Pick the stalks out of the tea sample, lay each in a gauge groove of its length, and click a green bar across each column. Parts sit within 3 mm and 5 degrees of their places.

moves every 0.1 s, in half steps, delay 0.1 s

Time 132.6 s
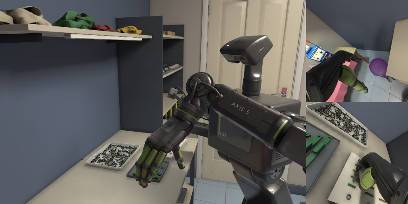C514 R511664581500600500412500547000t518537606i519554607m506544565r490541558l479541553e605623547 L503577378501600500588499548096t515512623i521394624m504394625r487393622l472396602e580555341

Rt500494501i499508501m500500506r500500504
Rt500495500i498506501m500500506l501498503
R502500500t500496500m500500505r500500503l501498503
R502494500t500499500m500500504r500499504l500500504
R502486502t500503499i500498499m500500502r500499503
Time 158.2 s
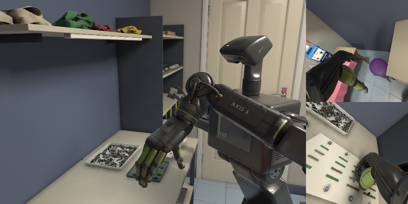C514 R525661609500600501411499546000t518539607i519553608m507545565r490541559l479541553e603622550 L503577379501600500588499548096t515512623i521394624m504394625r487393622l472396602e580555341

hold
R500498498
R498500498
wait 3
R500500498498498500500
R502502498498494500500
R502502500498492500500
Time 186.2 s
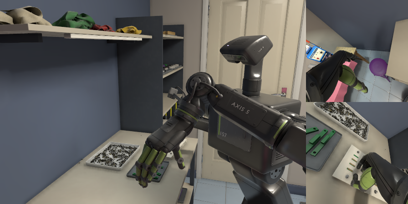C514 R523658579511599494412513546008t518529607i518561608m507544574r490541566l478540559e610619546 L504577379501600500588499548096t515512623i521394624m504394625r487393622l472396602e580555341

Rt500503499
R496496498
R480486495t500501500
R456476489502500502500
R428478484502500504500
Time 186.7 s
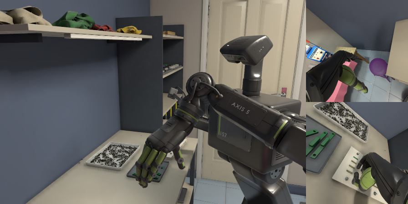C514 R520656578511599495412512546003t518534606i518561608m507544574r490540566l479539559e608620548 L504577378501600500588499548096t515512623i521394624m504394625r487393622l472396602e580555341

R407486479502498504500
R399492477502498504500
R397496477502500504500
R397498477502500504500
R399498477502500504500
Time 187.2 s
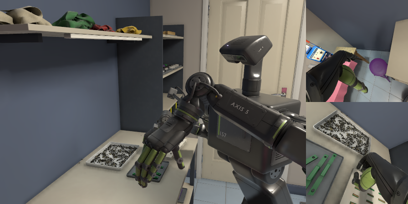C514 R492654572508600497411508545003t518534606i518561608m507544574r490540566l479539559e582627559 L503577379501600500588499548096t515512623i521394624m504394625r487393622l472396602e580555341

R401496479502500506500
R401496479502498506500
R399496477502498506500
R399496477
R401498477502500506500
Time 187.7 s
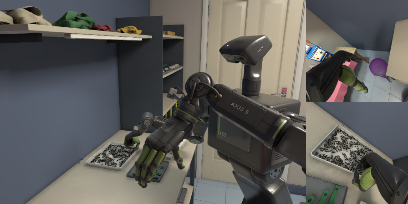C514 R464654567504600498411504545003t518534606i518561608m507544574r490540566l479539559e556628562 L503577379501600500588499548096t515512623i521394624m504394625r487393622l472396602e580555341

R405504477502500506500
R413518479502500506500
R425528482
R448532486502498504500
R468526489
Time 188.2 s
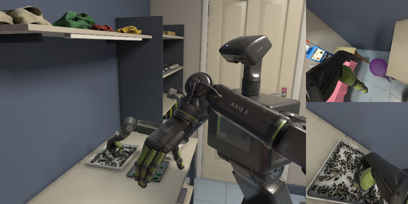C514 R442659563501600500411501545003t518534606i518561608m507544574r490540566l479539559e540627559 L503577378501600500588499548096t515512623i521394624m504394625r487393622l472396602e580555341

R488516494
R498504498
hold
hold
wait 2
R504498498
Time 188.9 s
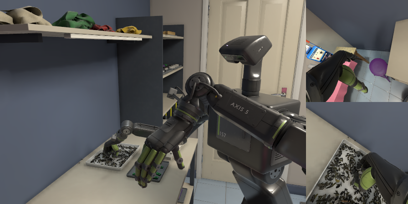C514 R439662562500600500410500544003t518534606i518561608m507544574r490540566l479539559e536627557 L503577378501600500588499548096t515512623i521394624m504394625r487393622l472396602e580555341

hold
hold
hold
R498506490500494500500
R493516480500490502500
R491520480
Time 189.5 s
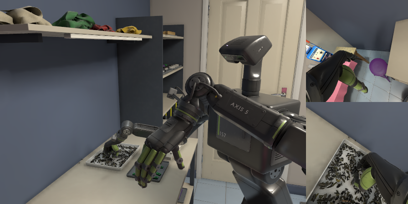C514 R439663561500600500409500542003t518534606i518561608m507544574r490540566l479539559e536628556 L503577379501600500588499548096t515512623i521394624m504394625r487393622l472396602e580555341

R494518484500496500500
R498514488e496500498
R502512494
R502504498
hold
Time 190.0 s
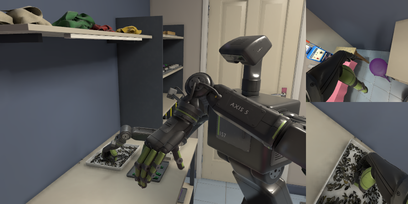C514 R437668557500600500408500539003t518534606i518560607m507544574r490540566l479539559e536628555 L503577378501600500588499548096t515512623i521394624m504394625r487393622l472396602e580555341

hold
Rt499504501i500496501
hold
Rt500503500i501495500
Rt501502500i501495500
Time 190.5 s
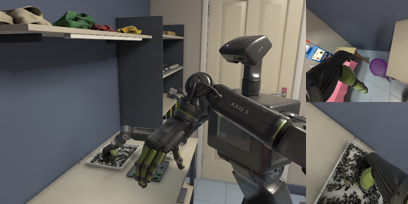C514 R437668557500600500408500539000t517537607i518558608m507544574r490540566l479539559e535628555 L503577378501600500588499548096t515512623i521394624m504394625r487393622l472396602e580555341

Rt500502500i500495500
Ri500495500
Rt500503500i501495499
Rt500500499i500499499
Rt501503498i501497498m500500499r500500499l500500499
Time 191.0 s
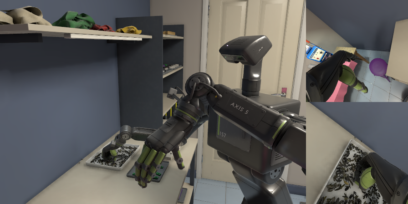C514 R437668557500600500408500539000t517538607i519553608m507544574r490540566l479539559e535628555 L503577378501600500588499548096t515512623i521394624m504394625r487393622l472396602e580555341

Rt501504497i501496497m500500497r500500497l501500497
hold
R504492498t500504498m500500497r500500497
R504484498m500500497r500500497l500500498
R502464500i500496498m500500497l500500498
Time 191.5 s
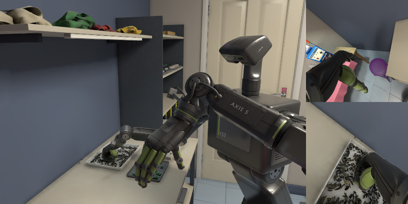C514 R437668557500600500408500539000t518538606i520553608m507544571r490540563l479539556e536628555 L503577379501600500588499548096t515512623i521394624m504394625r487393622l472396602e580555341

R502452502m500500497r500500497l500501498
R502466500
Rm500500497r500501498l500501499
hold
R500496500
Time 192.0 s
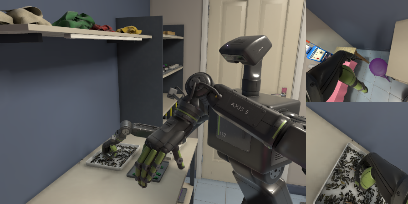C514 R437661557500600500408500539000t518538606i519553608m507544567r490540559l479540554e535627557 L503577378501600500588499548096t515512623i521394624m504394625r487393622l472396602e580555341

R504492502
R520478509r500501499l500500499
R543464521500502500500
R567464536
R585472548500502500500
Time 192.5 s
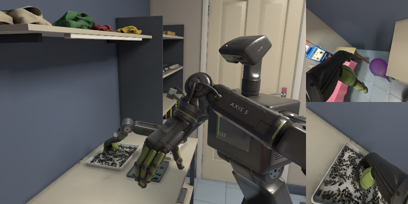C514 R441657559500600500408500540000t518538606i519553608m507544565r490541558l478541553e538626559 L503577378501600500588499548096t515512623i521394624m504394625r487393622l472396602e580555341

R596484551498502500500
R598494553498504500500
R600498553
R598498553502502498500
R598498553502502498500
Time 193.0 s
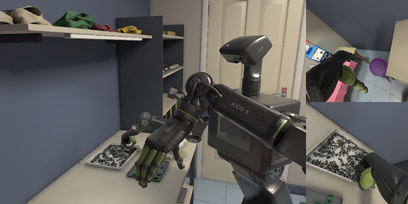C514 R468653574499600500409499542000t518538606i519553608m507544565r490542558l478540553e566627563 L503577379501600500588499548096t515512623i521394624m504394625r487393622l472396602e580555341

R598500553500504500500
R598500553
R598498553500502500500
R598498553500502498500
R598500553500504498500
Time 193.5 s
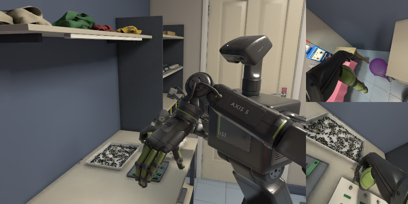C514 R492653588499600500410499544000t518538606i519553608m507544565r490542558l478540553e585625560 L503577379501600500588499548096t515512623i521394624m504394625r487393622l472396602e580555341

R591510549
R583522544500502500500
R555532528500502500500
R528534513
R508522504
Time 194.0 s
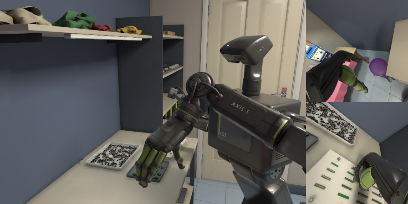C514 R514658600499600500411500546000t518538606i519553608m507544565r490542558l478540553e601621554 L504577379501600500588499548096t515512623i521394624m504394625r487393622l472396602e580555341

hold
R500498498
hold
R504496498
R516490492500496500500
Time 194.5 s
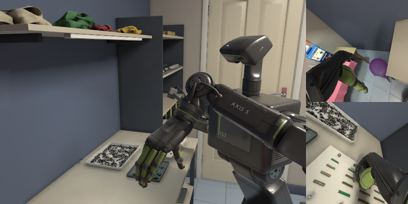C514 R515661600500600500411500546000t518538606i519553608m507544565r490542558l478540553e602621553 L503577379501600500588499548096t515512623i521394624m504394625r487393622l472396602e580555341

R531484481502494500500
R553486470502490500500
R567494462500486500500
R553506470498488500500
R530514483
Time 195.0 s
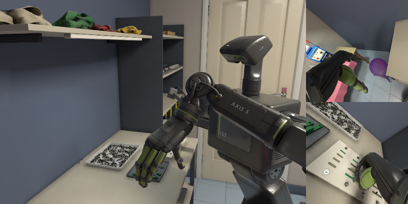C514 R527659594500600501407500538000t518538606i519553608m507544565r490542558l478540553e611617547 L503577379501600500588499548096t515512623i521394624m504394625r487393622l472396602e580555341

R512512494500498500500
hold
hold
hold
hold
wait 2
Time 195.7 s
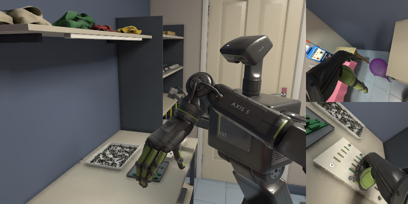C514 R529661593500600500407500536000t518538606i519553608m507544565r490542558l478540553e614617543 L504577379501600500588499548096t515512623i521394624m504394625r487393622l472396602e580555341

R498500498
hold
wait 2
R500506500
R500512500
R500514498
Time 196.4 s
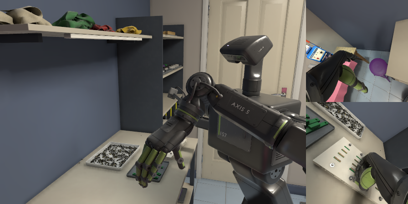C514 R529662593500600500407500536000t518538606i519553608m507544565r490542558l478540553e614617543 L504577379501600500588499548096t515512623i521394624m504394625r487393622l472396602e580555341

R500510498
R500506496
R498502496498500498500t500503499
R498502496t500501500i500499500
Rt500499500i500501500
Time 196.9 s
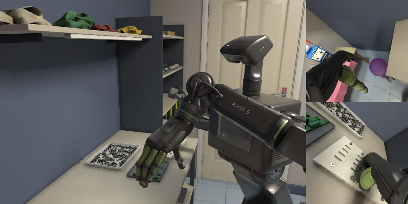C514 R529664593500600500407500536000t517538607i519553608m507544565r490542558l478540553e614618543 L504577378501600500588499548096t515512623i521394624m504394625r487393622l472396602e580555341

R500502496t500497500i499504500
Rt500494501i499506500
Rt501493500i499509501m500500502r500499503l500500502
Rt501493500i499508501r500498503
Rt501494500i499507501m500500506r500499506l501499505
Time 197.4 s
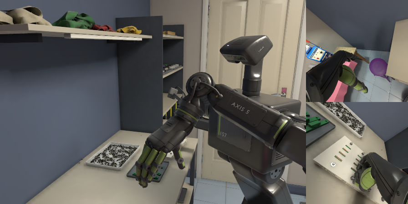C514 R529664592500600500407501536003t517534606i518559607m507544566r490541560l478540554e614618543 L504577379501600500588499548096t515512623i521394624m504394625r487393622l472396602e580555341

Rt502496501m500500506
R500494496t502497501m499500506l501499504
R500486500i499503502m499500502r500500502l500500502
R504474512t503499500i500501501m500500502
R509464524i500497500m500500501l500500501e498494510
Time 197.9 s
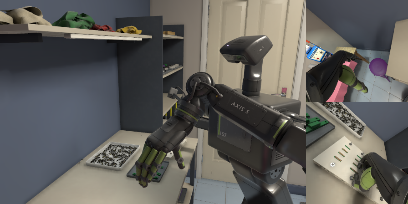C514 R529662593500600499407501536010t517529607i517564608m506544573r490540565l479539559e614617543 L503577379501600500588499548096t515512623i521394624m504394625r487393622l472396602e580555341

R509474520t500504499
hold
Ri500498500
Rt499502500
R496494498502500502500
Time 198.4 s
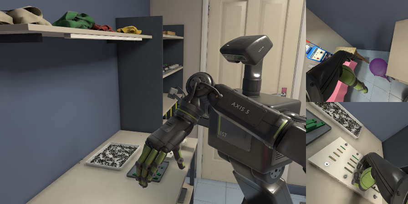C514 R530658596501600499407501536005t518533606i518561608m506543574r490540566l479539560e613616545 L503577379501600500588499548096t515512623i521394624m504394625r487393622l472396602e580555341

R480480499502500504500t499500501
R456468497504502508500
R426468496504500510500
R404476495504500512500
R392488493504500514500
